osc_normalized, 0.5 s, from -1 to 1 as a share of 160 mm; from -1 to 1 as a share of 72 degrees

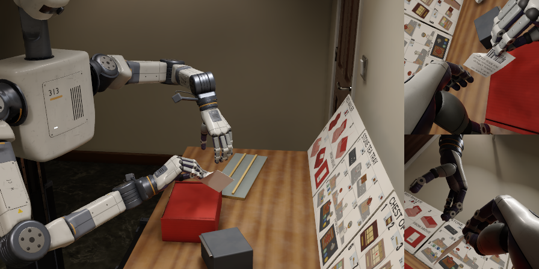R 450 172 189, 62 69 -37, 25 28 93, 0, tips 16 47 122, 22 52 125, 5 48 124, -11 46 120, -28 49 110. L 441 284 211, -12 6 -99, -83 54 13, 76, tips 15 -1 124, 21 -92 126, 4 -92 125, -13 -93 122, -28 -94 107. Base. Camera 1053 -943 786, -43 83 -35, 89 46 -2

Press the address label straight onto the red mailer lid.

[0.000, 0.000, 0.000, 0.000, 0.000, 0.000, 1.00, 0.002, 0.017, -0.013, 0.002, 0.013, 0.006, 0.000, 0.000, 0.000, 0.000, 0.000, 0.000, 0.000, 0.000, 0.000, 0.000, 0.000, 0.000, 0.000, 0.000, 0.000, -0.60, 0.000, 0.000, 0.000, 0.000, 0.000, 0.000, 0.000, 0.000, 0.000, 0.000, 0.000, 0.000, 0.000, 0.000, 0.000, -0.275, 0.872, -0.211]
